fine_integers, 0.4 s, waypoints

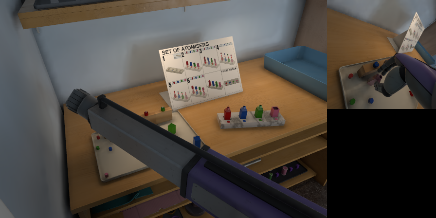R 876 34 873, 0 0 -100, 27 -96 0, 26, tips 15 27 122, 24 68 123, 6 68 123, -8 31 78, -18 32 71. Base. Camera 170 331 1466, 63 -52 -57, -66 -75 -5
87634,3440,87288,-31082,-4312,52,2589,1513,2702,12174,2376,6803,12292,608,6779,12258,-840,3134,7843,-1790,3194,7057,0,0,0

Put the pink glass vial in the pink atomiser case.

87620,3445,86981,-31079,-4317,59,1994,1512,3098,12175,2376,6404,12292,608,6431,12258,-801,3124,7803,-1745,3216,7111,-5,-2,-1
